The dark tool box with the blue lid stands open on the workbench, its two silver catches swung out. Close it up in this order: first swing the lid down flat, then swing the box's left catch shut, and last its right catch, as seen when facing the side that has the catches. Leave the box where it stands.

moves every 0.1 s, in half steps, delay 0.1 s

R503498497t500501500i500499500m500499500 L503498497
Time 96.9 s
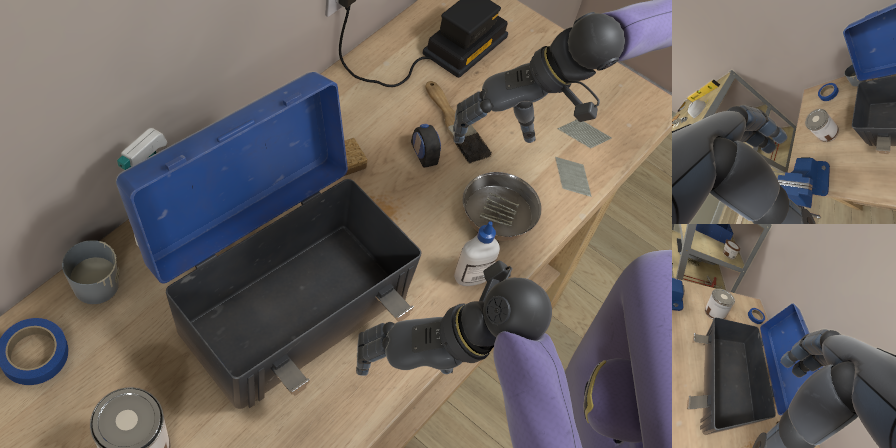C556 R571752461500600501400500505083t517489604i526592607m507592607e660723494 L534754369501600500600499495083t517511604i526408607m507408607e577734298

R503502500500500503500t500503501i500498500
R502506506498498507500t500512503i500491501m500495501
R498518517496498514500t500507502i500497500m500498500
R494532528494496521500t500514502i500492501m500496500
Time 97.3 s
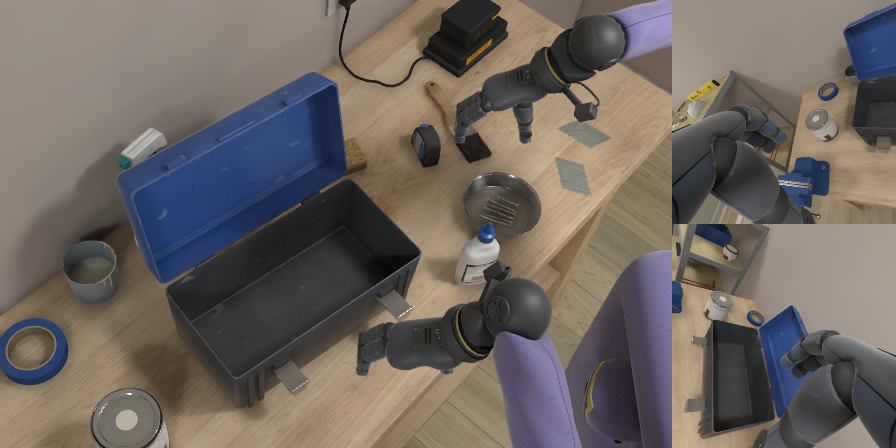C556 R570753462497600500400497504077t517496606i526588607m507588607e660725495 L534754369501600500600499495083t517511604i526408607m507408607e577734298

R493536529493496523500t500501500i500499500m500500499
R493532526495496522500t500494499i500500499
R492528522497498518500
R489526519497498518500i500501500m500501500e505560516
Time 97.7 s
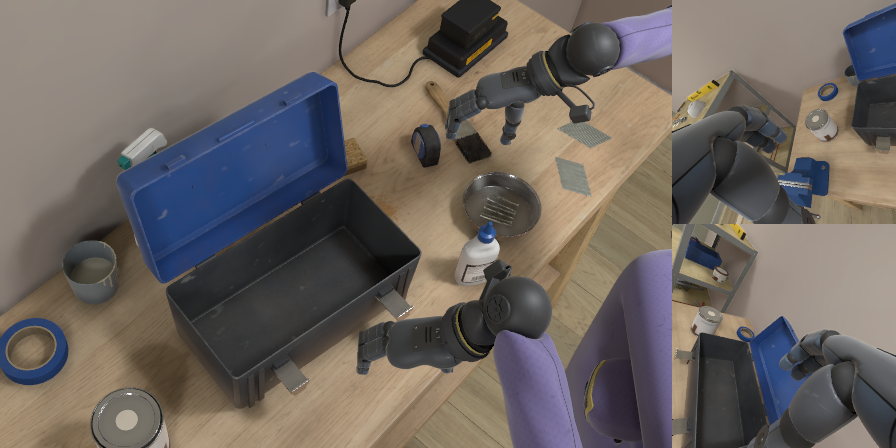C556 R568761468481598494402481502074t517497606i526587606m507587606e662743504 L534754370501600500600499495083t517511604i526408607m507408607e577734298

R485528520497498518500e524526504
R482532522496500521500e536496494
R479538528496500524500
R467546532497502528500
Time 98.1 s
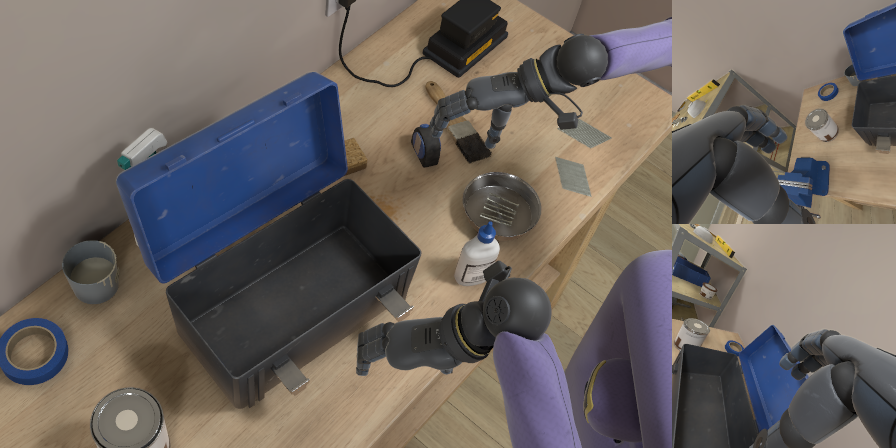C556 R563768473467594491406467502078t517494606i526587607m507587607e667750506 L534754369501600500600499495083t517511604i526408607m507408607e577734298

R450554537497506531500
R437554530498508530500
R429548521500512528500
R423538513503516523500 L502498496
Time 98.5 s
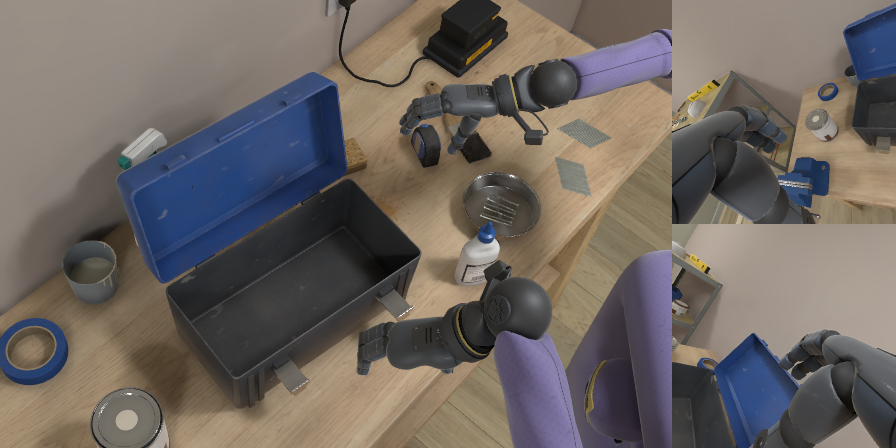C556 R551779481447584491415448507078t517494606i526587607m507587607e666754507 L534754370501600500600499495083t517511604i526408607m507408607e577734298

R414532505505520519500
R407524496507524515500
R403518491509526511500
R399512486509528508500
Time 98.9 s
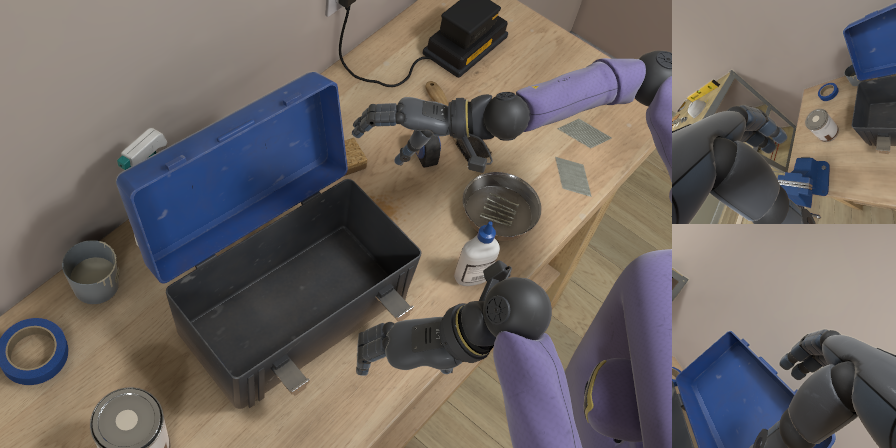C556 R531786482436577502424437517078t517494606i526587607m507587607e649771509 L534754369501600500600499495083t517511604i526408607m507408607e577734298

R399510484509528505500
R399510484511530504500
R401510482511530504500e384546432
R405508481508528504500
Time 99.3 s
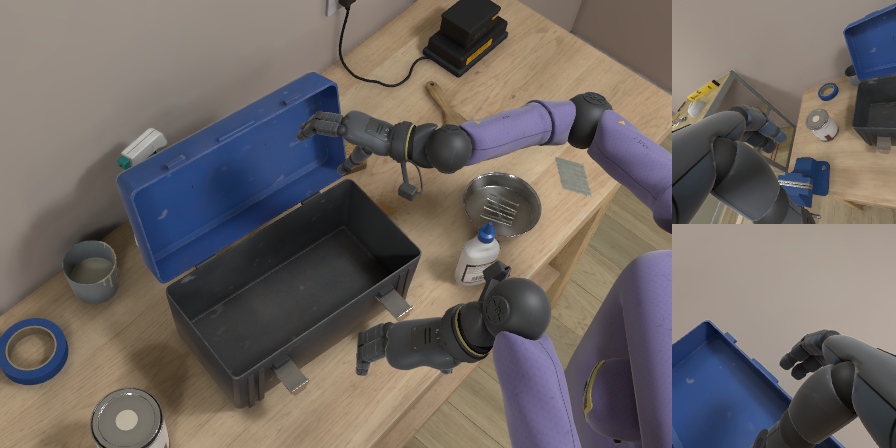C556 R509789480436574521432433528078t517494606i526587607m507587607e623788500 L534754369501600500600499495083t517511604i526408607m507408607e577734298

R413504485508526504500
R432506488507520502500
R454504491507514502500
R478498495504508502500
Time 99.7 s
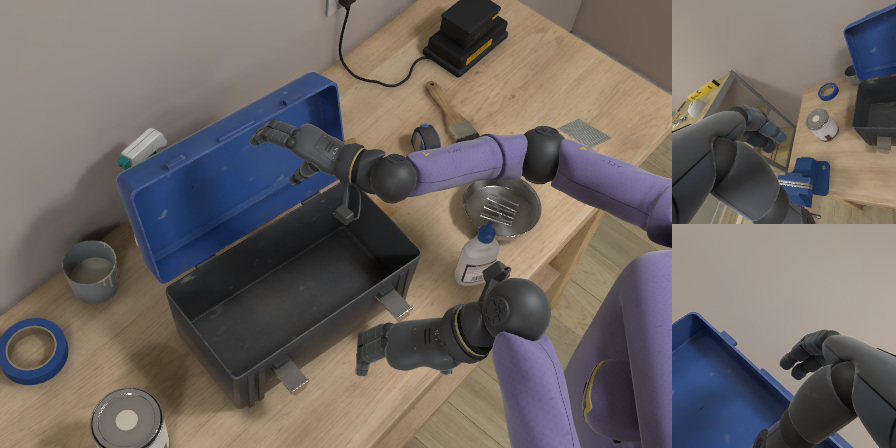C556 R491791477439571535438430536078t517494606i526587607m507587607e603793485 L534754369501600500600499495083t517511604i526408607m507408607e577733298

hold
R503496500
hold
R502498499
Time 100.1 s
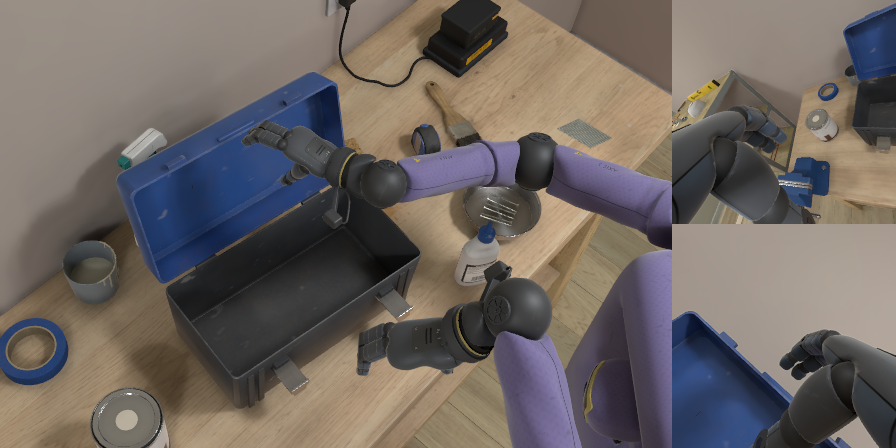C556 R490791477440571537439429536078t517494606i526587607m507587607e599793481 L534754369501600500600499495083t517511604i526408607m507408607e577733298

R497500503
R492502512
R480506526
R467512542
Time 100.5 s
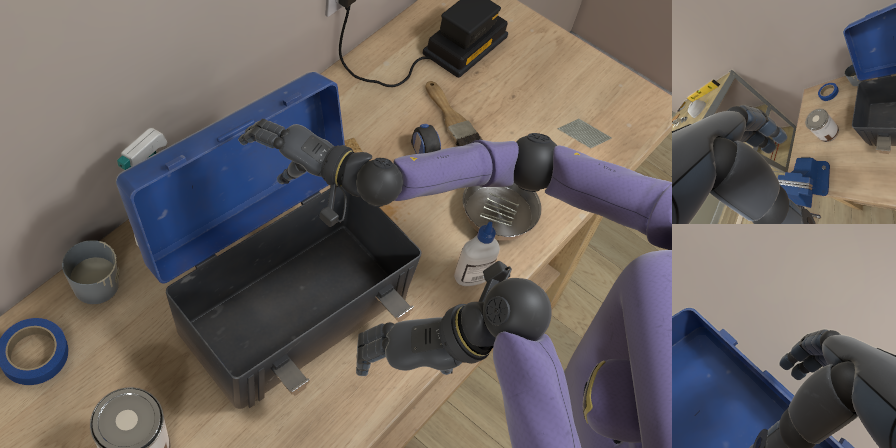C556 R488792479440571537439429536078t517494606i526587607m507587607e599793481 L534754369501600500600499495083t517511604i526408607m507408607e577733298

R460516553
R457518555
R465520546498502501500
R477526532
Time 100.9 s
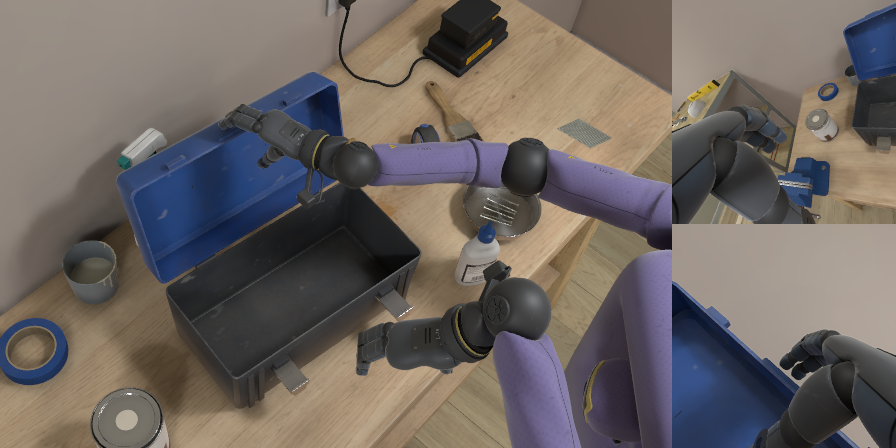C556 R478797491440571537439429537078t517494606i526587607m507587607e595791477 L534754369501600500600499495083t517511604i526408607m507408607e577734298

R490530513
R500528503
R510518487503500503500
R521502472504502505500e512514508
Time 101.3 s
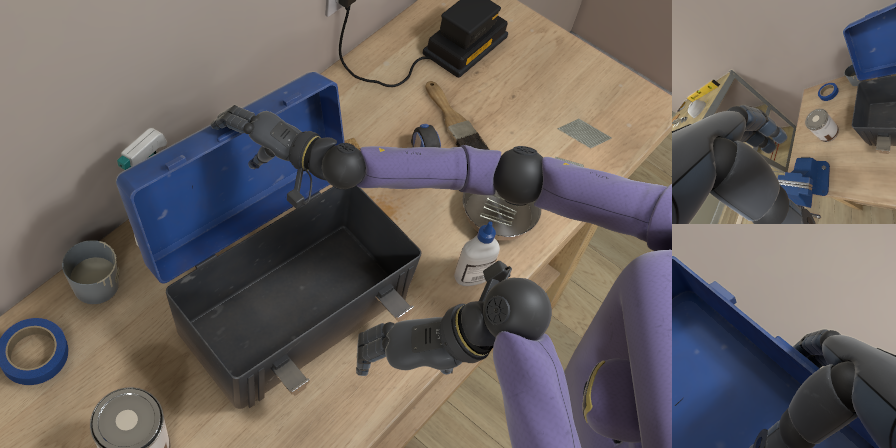C556 R476803494439570537440429537079t517494606i526589606m507589606e592792473 L534754369501600500600499495083t517511604i526408607m507408607e577733298

R533494455505506506500e517518515
R543490439508508509500i500494501
R552492427509508511500i500493501m500494501
R553498426509508511500i500491501m500492501
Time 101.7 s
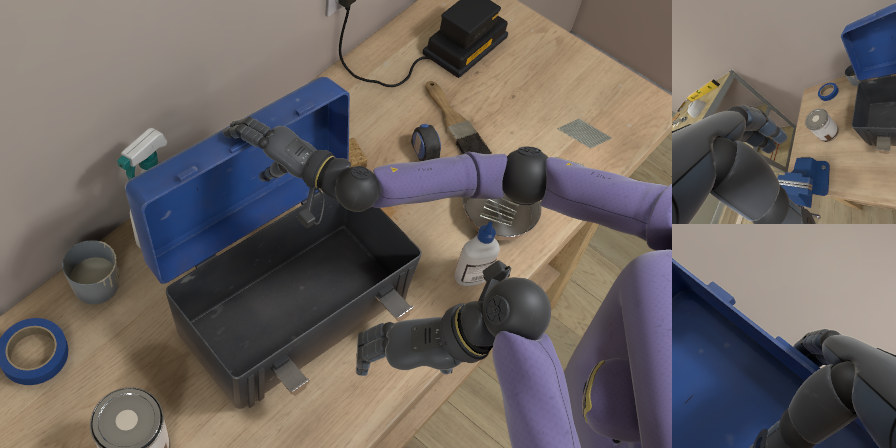C556 R483801485436564543447423537083t517494606i526593606m507593606e596796476 L534754369501600500600499495083t517511604i526408607m507408607e577734298

R553506426509508511500i500490501m500491501
R552512427510506510500i500489502m500490502
R554518430509502508500i500489502m500490502e515528496
R554520433506498508500i500488502m500490502e517524499
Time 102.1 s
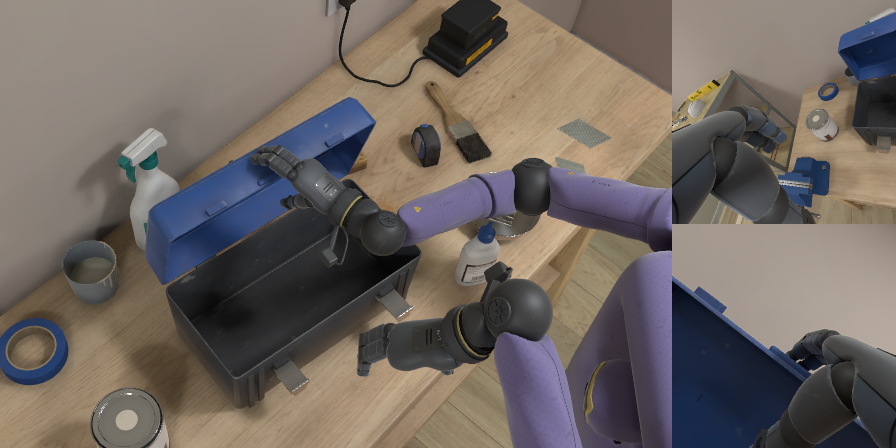C556 R493799470433554550457416533082t517493606i526591606m507591606e600803476 L534754369501600500600499495083t517511604i526408607m507408607e577734298

R549520443505498506500m500490501e514524499
R541518452504498505500i500490501m500491501
R530518455503496503500t500495499i500502501m500498502
R518520452500494500500i500506500m500502501
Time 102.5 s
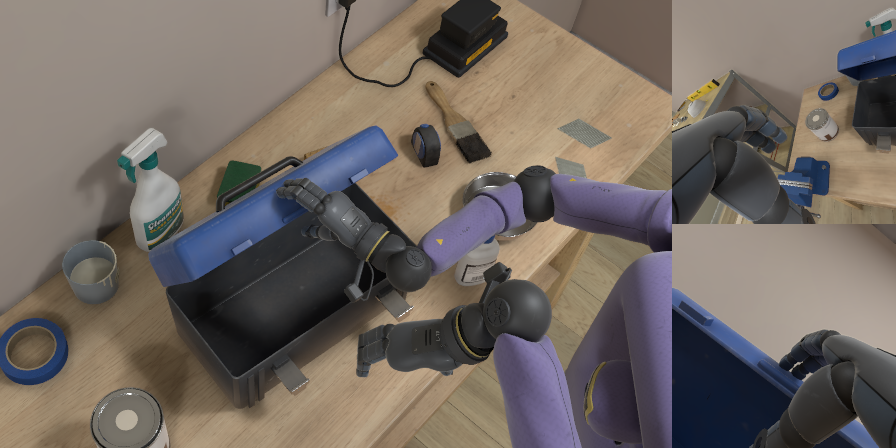C556 R502802458428548551462412528075t517493605i526584607m507584607e603808476 L534754369501600500600499495083t517511604i526408607m507408607e577734298

R515534449499494498500i500507500m500504501
R524550450499494498500i500505499m500502500
R529564453499494496500m500501501e513526484
R529578459498494494500m500498501e514526486
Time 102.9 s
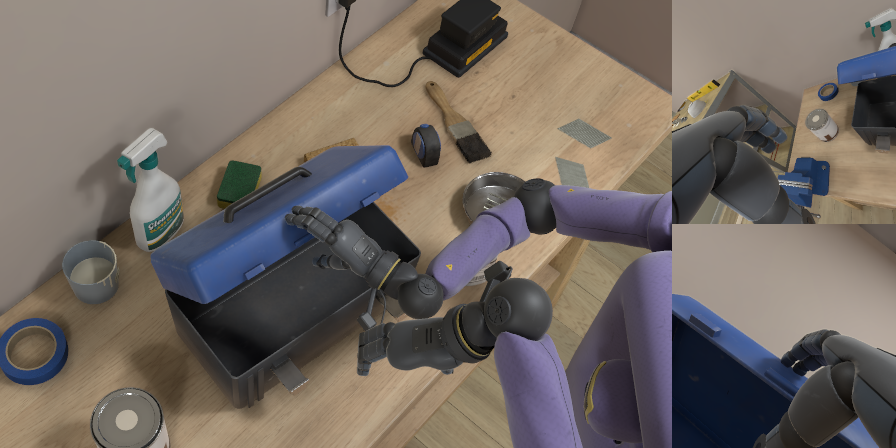C556 R507809448426547548461412526083t517489604i526593606m507593606e604812473 L534754369501600500600499495083t517511604i526408607m507408607e577734298

R522582470498496494500
R516580482498496494500
R513562487m500496501
R514542489m500499500
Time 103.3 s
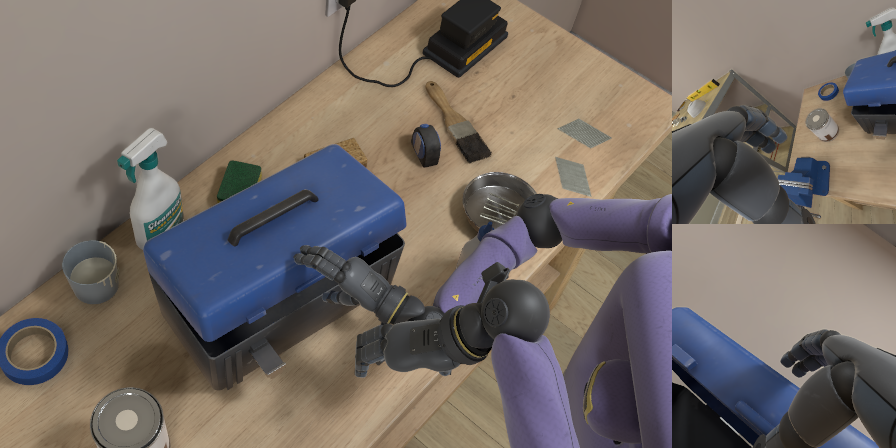C556 R510826442426549545458413525083t517489604i526592607m507591607e607818469 L533754369501600500600499495083t517511604i526408607m507408607e577734298

R511522491497498500500m500500499
R506508495m500501500
R503500497500500500500m500501500
hold
